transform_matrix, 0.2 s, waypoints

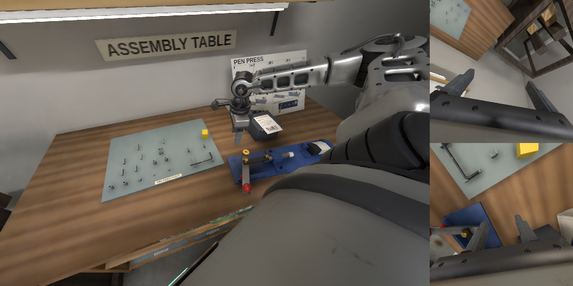R 367 -368 934, -1 0 -100, 83 -55 0, 56. L 381 342 1440, 44 16 -88, -19 98 8, 110. Base. Head -39 48. Camera 102 -49 1338, 52 -42 -74, -62 -78 0
right matrix: 0.554 0.833 -0.006 0.367 0.833 -0.554 -0.002 -0.368 -0.005 -0.004 -1.000 0.934; gripper: 0.056
left matrix: -0.875 -0.191 0.444 0.381 -0.133 0.978 0.159 0.342 -0.465 0.080 -0.882 1.440; gripper: 0.110
base: 0.000 0.000 0.000
head: -0.674 0.836

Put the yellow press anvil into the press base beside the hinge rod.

right matrix: 0.564 0.826 0.003 0.414 0.826 -0.564 0.001 -0.347 0.003 0.002 -1.000 0.935
left matrix: -0.876 -0.191 0.444 0.381 -0.133 0.978 0.158 0.342 -0.464 0.079 -0.882 1.440
base: 0.000 0.000 0.001
head: -0.672 0.837
